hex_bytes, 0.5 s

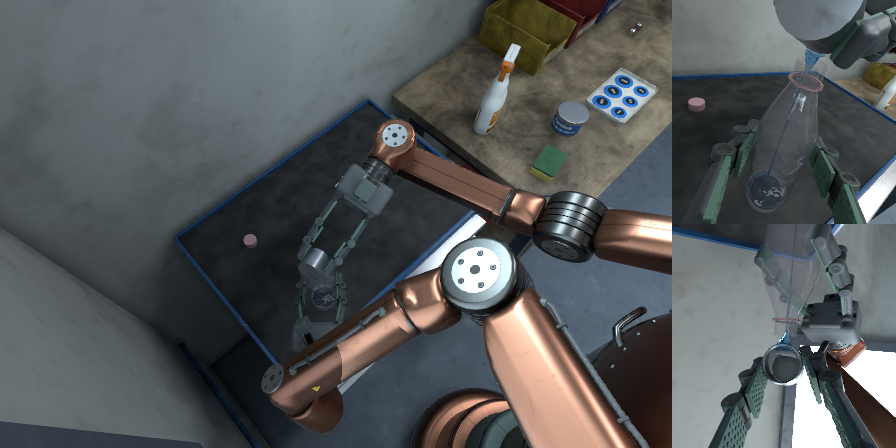R -58 752 331, -57 27 -77, 81 33 -48, 42. L -58 877 328, 0 36 93, 100 0 0, 61. Camera 985, -3 88 47, 100 3 0

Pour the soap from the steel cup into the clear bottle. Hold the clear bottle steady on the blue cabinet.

8028017E78576DE829BFB800800800800800800916
